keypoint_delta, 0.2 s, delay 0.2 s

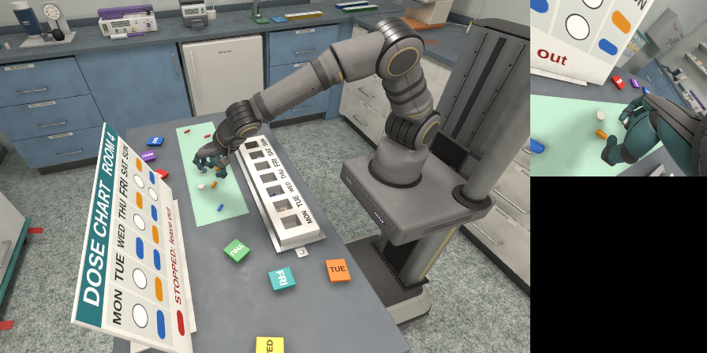R -152 495 558, 0 100 0, -89 0 46, 18, tips 14 18 91, 14 61 92, 5 37 62. Base. Camera 536, -2 67 74, 100 2 0

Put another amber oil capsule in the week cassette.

R500517500495499502505499497t500504500i500496500m500500500 B500500500
